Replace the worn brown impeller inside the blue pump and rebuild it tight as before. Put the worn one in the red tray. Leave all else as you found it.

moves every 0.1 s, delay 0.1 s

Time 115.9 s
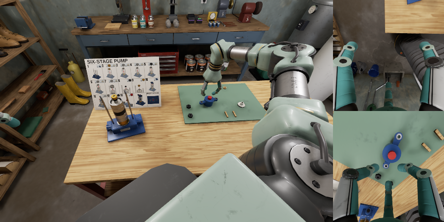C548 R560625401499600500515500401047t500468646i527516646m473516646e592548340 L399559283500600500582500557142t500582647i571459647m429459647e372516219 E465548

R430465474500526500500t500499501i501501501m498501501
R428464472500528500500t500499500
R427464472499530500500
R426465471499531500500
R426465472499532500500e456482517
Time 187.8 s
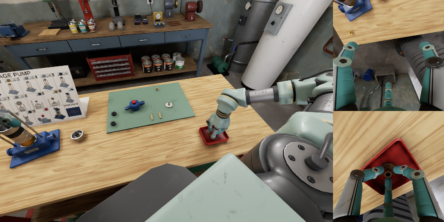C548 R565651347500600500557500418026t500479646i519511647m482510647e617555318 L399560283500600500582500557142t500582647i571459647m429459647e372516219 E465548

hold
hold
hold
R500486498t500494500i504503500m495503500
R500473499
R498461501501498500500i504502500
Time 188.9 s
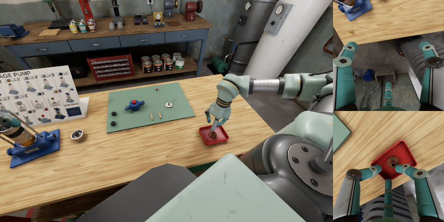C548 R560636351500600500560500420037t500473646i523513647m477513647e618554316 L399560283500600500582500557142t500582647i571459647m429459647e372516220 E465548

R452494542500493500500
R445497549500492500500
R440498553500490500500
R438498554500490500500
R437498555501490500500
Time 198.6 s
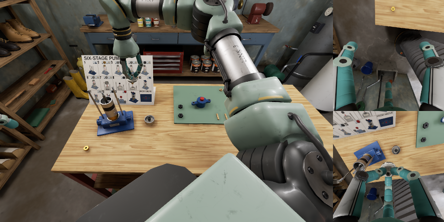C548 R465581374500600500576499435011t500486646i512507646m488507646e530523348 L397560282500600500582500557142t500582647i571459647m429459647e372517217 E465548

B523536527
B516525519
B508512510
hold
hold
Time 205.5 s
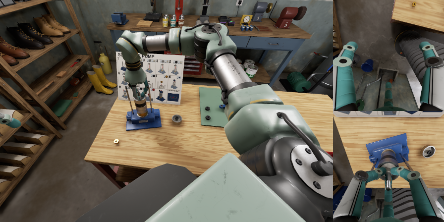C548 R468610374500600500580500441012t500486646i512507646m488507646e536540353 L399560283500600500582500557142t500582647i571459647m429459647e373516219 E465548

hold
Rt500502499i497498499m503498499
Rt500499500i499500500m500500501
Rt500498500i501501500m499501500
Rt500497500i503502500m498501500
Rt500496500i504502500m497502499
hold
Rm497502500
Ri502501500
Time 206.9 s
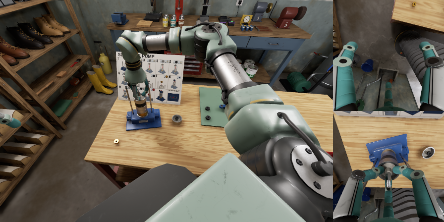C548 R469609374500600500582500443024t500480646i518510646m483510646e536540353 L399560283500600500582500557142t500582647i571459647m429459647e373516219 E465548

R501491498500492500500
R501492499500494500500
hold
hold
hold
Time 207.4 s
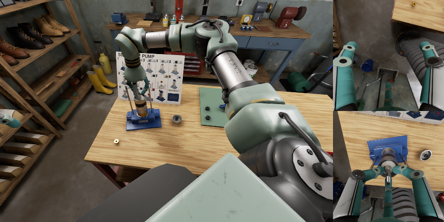C548 R469606374500600499587500450024t500480646i518510646m483510646e536538353 L399560283500600500582500557142t500582647i571459647m429459647e373516219 E465548

hold
R501485499t500495500i504503500m496503500
R501471499t500487500i511507500m489507500
R500453499t500480500i518511500m482510500
R501444498t500475500i522513500m478513500
R505444498500499500500m483510500
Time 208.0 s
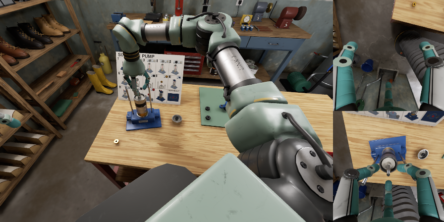C548 R469598374500600500587500451054t500464647i530517647m470517647e536534352 L399560283500600500582500557142t500582647i571459647m429459647e373516219 E465548

R512451498
R526467497
R540482497500499500500
R554494496500498500500m499500500
R563500496
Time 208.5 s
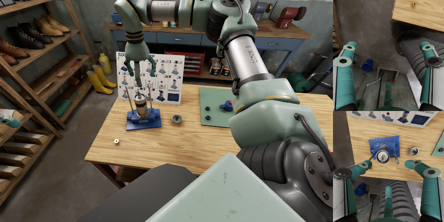C548 R477583374500600500588500452083t500450646i543525646m457525647e542524350 L399560283500600500582500557142t500582647i571459647m429459647e373516219 E465548

R562504496500498500500
R556506496500498500500
R548510495
R542513496500498499500
R537519496500498499500
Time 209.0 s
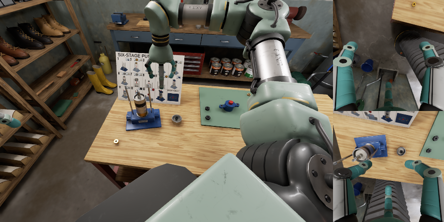C548 R498585373499600500589501454084t500450646i543525646m457525647e563526348 L399560283500600500582500557142t500582647i571459647m429459647e372516219 E465548

R534524497500498499500
R531530497500498500500
R528535497500498500500
R524541497500498500500
R520546497500498500500
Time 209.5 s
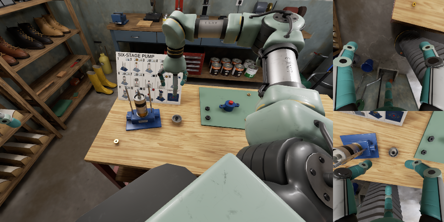C548 R511597372500600500590500456084t500450646i543525646m457525647e576532346 L399560283500600500582500557142t500582647i571459647m429459647e373516219 E465548

R516552497500498500500
R513557498500498500500
R509563498500497500500
R507567498
R504567498500498500500
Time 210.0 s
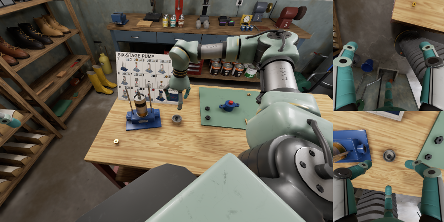C548 R516619372500600500591500459084t500450646i543525646m457525647e580543346 L399560283500600500582500557142t500582647i571459647m429459647e372516219 E465548

R502564498500498500500
R501553498
R500542498
R500526498
hold
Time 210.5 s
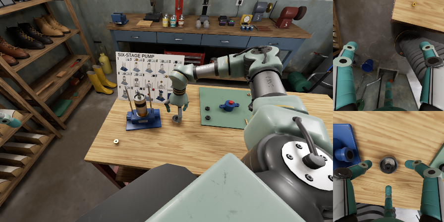C548 R517641372500600499592499461084t500450646i543525646m457525647e578554348 L399560283500600500582500557142t500582647i571459647m429459647e373516219 E465548

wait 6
R500498499
hold
hold
R500506498t500505500i496498500m504498500e494502502
R500514498e491506503
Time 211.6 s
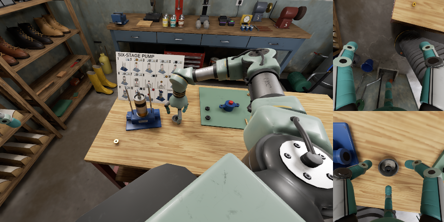C548 R517643372500600500592500461084t500450646i543525646m457525647e577556348 L399560283500600500582500557142t500582647i571459647m429459647e373516219 E465548

R500522498t500505500i496498500m504498500
R500523498t500505500i496497500m504497500
R500517498t500505500i496497500m504497500
R500509499t500505500i496498500m504497500
R500503499t500505500i496498500m505498500
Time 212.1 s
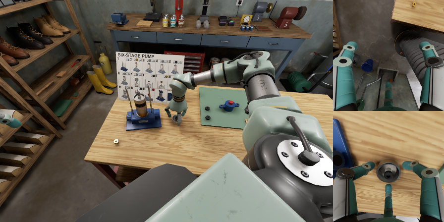C548 R517651371500600499592500461070t500458647i538521646m462521647e575559348 L399560283500600500582500557142t500582647i571459647m429459647e373516219 E465548

Rt500505500i496498500m505498500
Rt500505500i496498500m505498500
Rt500505500i496498500m504497500
Rt500505500i496498500m504497500
Rt500499500i496498500m500499500
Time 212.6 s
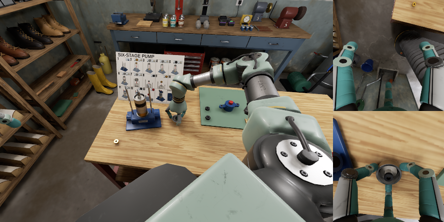C548 R517652372500600500592500461056t500465647i532518647m469518647e575559348 L399560283500600500582500557142t500582647i571459647m429459647e373516219 E465548

Rt500503499i497498499m504497499
Rt500509497i490494497m511493496
Rt500515495i484490494m518490493
Rt500516495i482490493m519489493
hold
Rt500514496
R500496499
R500485499
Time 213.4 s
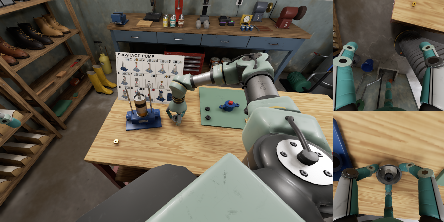C548 R517652372500600500592500461052t500467646i530517646m470517646e575559348 L399560283500600500582500557142t500582647i571459647m429459647e373516219 E465548

R500470499
R500453499
R500439498
R499430498
R499426498
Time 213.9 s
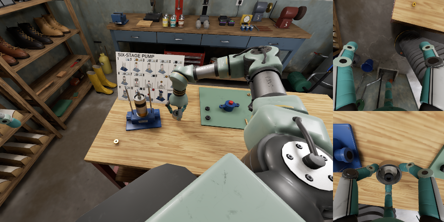C548 R517638372500600500592500461053t500467646i530517646m470517646e578554348 L399560283500600500582500557142t500582647i571459647m429459647e373516219 E465548

R497427498
R495430498500499500500
R493434499e495469499
R490438499e491470500
R486443499e487471501
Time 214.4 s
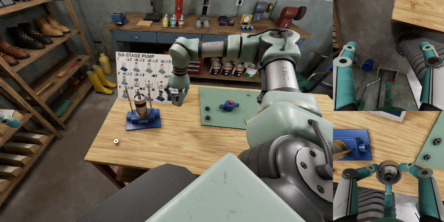C548 R515611372500600500592500462052t500467646i530517646m470517646e581542346 L399560283500600500582500557142t500582647i571459647m429459647e372516219 E465548

R483448499
R479453499
R476458500
R473464500
R470469500
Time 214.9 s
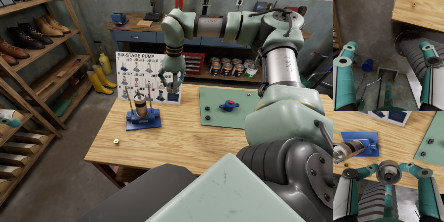C548 R508592372500600500592500462052t500467646i530517646m470517646e575531346 L399560283500600500582500557142t500582647i571459647m429459647e373516219 E465548

R467475500
R464480500
R458485501
R452489501
R444490502
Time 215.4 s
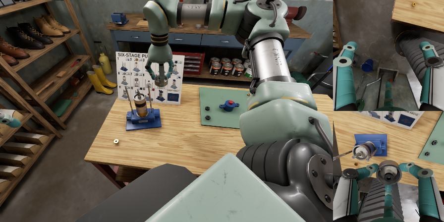C548 R494584373500600500592500462052t500467646i530517646m470517646e563525348 L399560283500600500582500557142t500582647i571459647m429459647e373516219 E465548

R439492502
R441496502
R449503501
R464513500
R479523499
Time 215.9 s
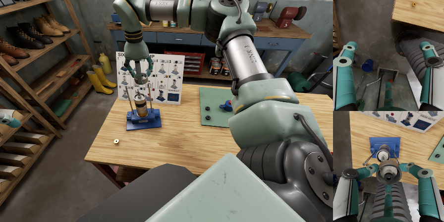C548 R472583374500600500593500462052t500467646i530517646m470517646e541524350 L399560283500600500582500557142t500582647i571459647m429459647e373516219 E465548

R491527499
R497525499
R500516499
R501508499
hold
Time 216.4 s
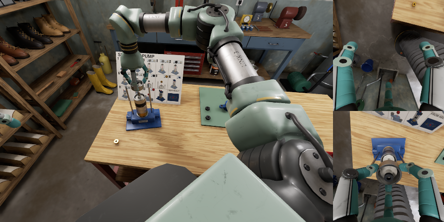C548 R468593374500600500592500462052t500467646i530517646m470517646e535529351 L399560282500600500582500557142t500582647i571459647m429459647e373516219 E465548

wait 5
R502499499
hold
hold
hold
R500499499
R500500499
R499502499
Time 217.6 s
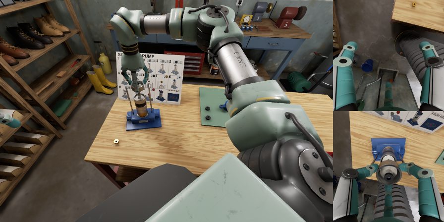C548 R469593374500600500592500462052t500467646i530517646m470517646e536530351 L399560283500600500582500557142t500582647i571459647m429459647e373516219 E465548

R500505499
R500509499
R501511498
R501513498
R501513498
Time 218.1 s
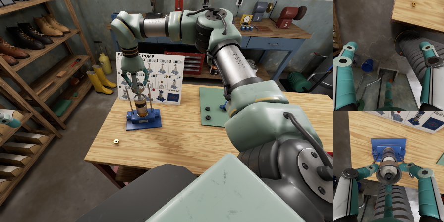C548 R468596374500600500592500462052t500467646i530517646m470517646e535532351 L399560283500600500582500557142t500582647i571459647m429459647e373516219 E465548

R501512499
R501509499
hold
hold
hold
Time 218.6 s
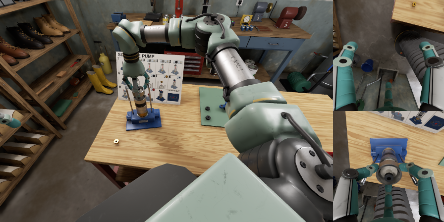C548 R468601374500600500592500462052t500467646i530517646m470517646e535535352 L399560283500600500582500557142t500582647i571459647m429459647e373516219 E465548

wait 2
R501499499499500500500
R501502499
R501506499
R501509499
R501510499
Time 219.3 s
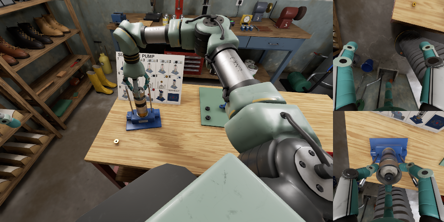C548 R468603374500600499592500462052t500467646i530517646m470517646e535536352 L399560283500600500582500557142t500582647i571459647m429459647e373516219 E465548

R501509499
R501508498
R501505498
hold
hold
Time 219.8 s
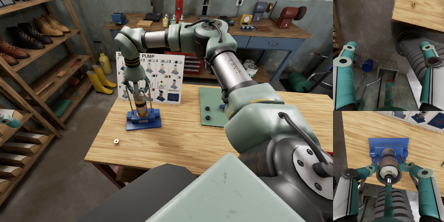C548 R468607374500600499592500462052t500467646i530517646m470517646e535538352 L399560282500600500582500557142t500582647i571459647m429459647e373516219 E465548

R501499499
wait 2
Rt500507498i491495497m509495497
Rt500499500i500500501m501500500
Rt500498500i501501500m499501500
Rt500497500i502501500m498501500
Rt500497500i503502500m497501500
Rt500492500i507504500m493504500
R501499499t500491500i507504500m493504500
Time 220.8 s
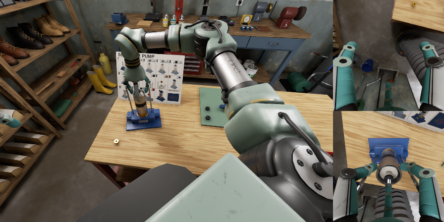C548 R468607374500600499592500462060t500463646i533519646m467519646e535538353 L399560283500600500582500557142t500582647i571459647m429459647e373516219 E465548

Rt500492500
Ri503502500m497502500
hold
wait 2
R501486499t500508500i493496500m507496500
R501472499t500512500i490494500m510494500
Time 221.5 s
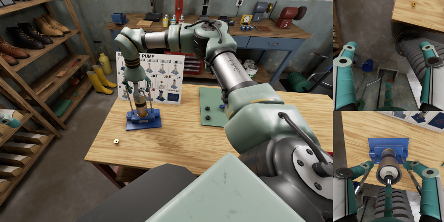C548 R468607374500600499592500462076t500454646i540523646m460523646e535538353 L399560283500600500582500557142t500582647i571459647m429459647e373516219 E465548

R501454499t500512500i490494500m510494500
R501443498t500504500i497498500m504498500
R500440497500497500500t500504500i494497499m506497499
R498443495500494500500i497498500m503499500
R495454491500492500500t500504500i496498500m504498500
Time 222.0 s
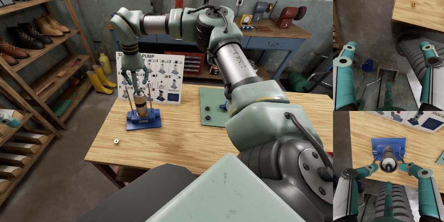C548 R468591374500600499593500462053t500466646i530518646m470517646e535529351 L399560283500600500582500557142t500582647i571459647m429459647e373516219 E465548

R491465487500491500500t500503499i496498499m504498499
R486480481500491500500t500509497i489494496m511493496
R481492475500490500500t500502500i498498500m502498500
R475507468500488500500t500506499i493496498m507496498
R470518462500485500500t500496502i505503502m495503502
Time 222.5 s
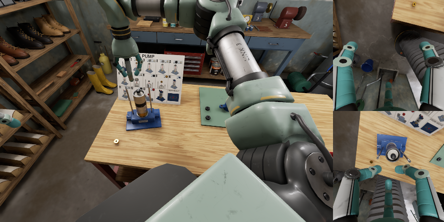C548 R464579369500600499596500474033t500474645i521512644m479512644e532521348 L399560283500600500582500557142t500582647i571459647m429459647e373516219 E465548

R467526459500482500500
R467529458500481500500
R470530461500481501500
R473532464500482501500
R477534468500482501500
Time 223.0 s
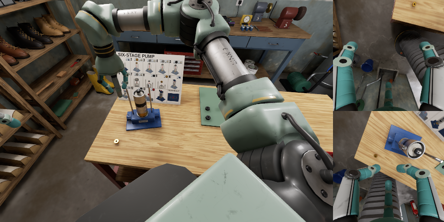C548 R452588355500600499600500496043t500470646i525515646m475515646e522525347 L399560283500600500582500557142t500582647i571459647m429459647e373516219 E465548

R479536472500482501500
R482539475500482500500
R484542478500482500500
R486546480500482500500
R488549482500482501500
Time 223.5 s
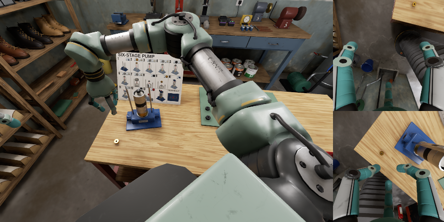C548 R443603344500600499598500520043t500470647i526515646m474515646e513534347 L399560283500600500582500557142t500582647i571459647m429459647e373516219 E465548

R489553485500482501500
R491556487500482501500
R493560490500482501500
R496562492500483500500
R498562494500484500500
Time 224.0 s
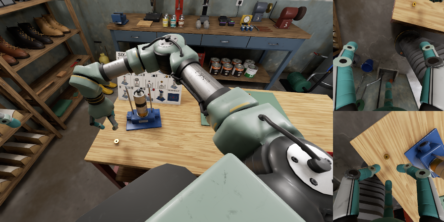C548 R438624338500600499590500544043t500470647i526515646m474515646e506547345 L399560283500600500582500557142t500582647i571459647m429459647e373516219 E465548

R499559496500486501500
R501550498500490501500
R501539498501494501500
R502524499
hold
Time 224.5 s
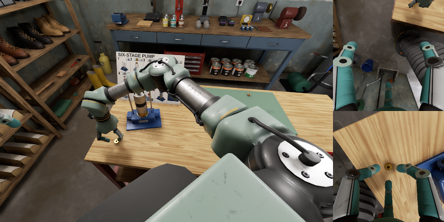C548 R437646337500600499581500559043t500470647i526515646m474515646e503561343 L399560283500600500582500557142t500582647i571459647m429459647e373516219 E465548

hold
hold
hold
R502504499500504500500t500504500i498498500m503498500
R502509499500508500500t500505500i497498500
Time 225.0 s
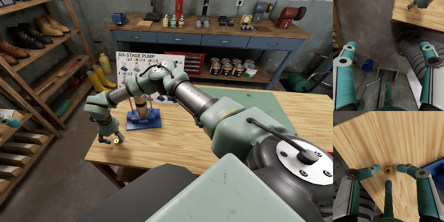C548 R437650337500600500581500559043t500470647i526515646m474515646e502563343 L399560283500600500582500557142t500582647i571459647m429459647e373516219 E465548

R502512499500511500500t500505500m503498500
R502513499500512500500t500505500i497498500m503498500
R502509499500509500500t500505500i497498500m503498500
Rt500505500i497498500m503498500
Rt500505500i497498500m503498500
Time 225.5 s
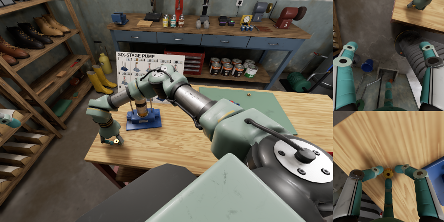C548 R438654337500600500588500548031t500479647i521512646m479512646e502567342 L399560283500600500582500557142t500582647i571459647m429459647e373516219 E465548

Rt500505500i497498500m503498500
R502499499t500505500i497498500m503498500
Rt500505500i497498500m504498500
Rt500499500i496498500m500501500
Rt500503498i497498498m504498498
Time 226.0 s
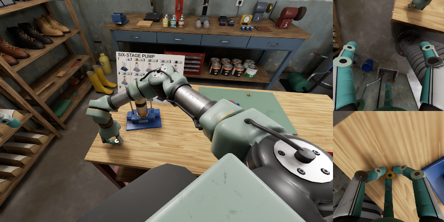C548 R438654337500600500588500547022t500484647i518510646m482510647e502567342 L399560283500600500582500557142t500582647i571459647m429459647e373516219 E465548

Rt500510495i489494494m511493494
Rt500515493i484491491m518489491
Rt500511495i487493494m514492493
hold
R501496499i487494494m514491493
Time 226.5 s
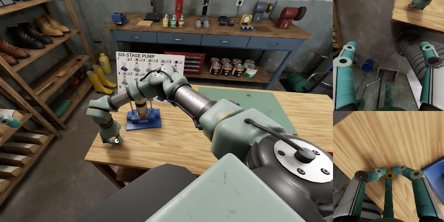C548 R438655337500600500588500547019t500486646i517509646m483510646e502567342 L399560283500600500582500557142t500582647i571459647m429459647e373516219 E465548

R501486499t500511495i486493493m514490492
R501472500m515490492
R502455500500496500500t500511494i485493492
R502442501500491500500t500512494m516490491
R504435501500485500500
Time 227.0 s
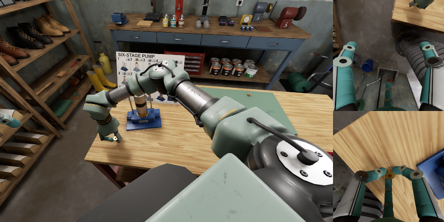C548 R438646337500600500587500549019t500486646i516509645m483510646e503562343 L399560283500600500582500557142t500582647i571459647m429459647e373516219 E465548

R504432503500481500500i485492492m517490491
R506434505499479500500t500512494i484492492
R508436507499478500500t500513494m518489490
R510440510499478500500t500513493i484492491
R512444512500477500500i483491491m518488489
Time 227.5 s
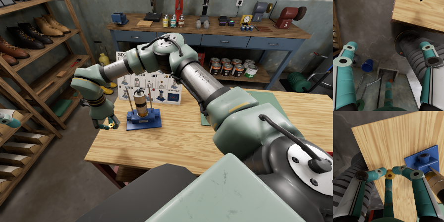C548 R439621339500600500572500570018t500486646i516509645m483510646e507544345 L399560283500600500582500557142t500582647i571459647m429459647e373516219 E465548

R514449514500478500500m519488489
R516454517500478500500t500514493i482491490
R519458519500479500500m520488488
R521461523500479500500
R523465525500479500500
